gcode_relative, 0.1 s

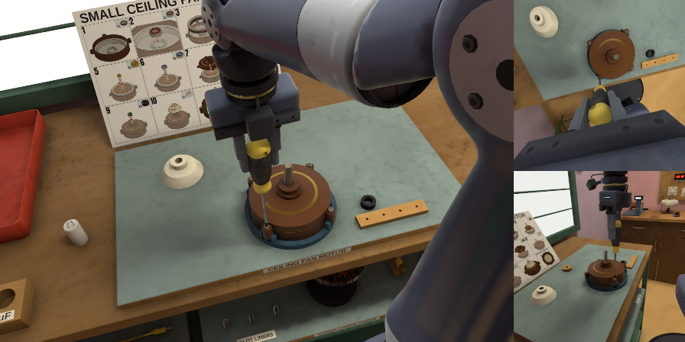R 404 -10 234, 0 0 -100, -29 -96 0, 33. Base. Camera 22 190 674, 61 -31 -73, -53 -84 -8

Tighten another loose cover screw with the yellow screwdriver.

G91 G1 X0.0 Y-0.1 Z0.0 A0.4 B0.2 C-12.0 S24.0
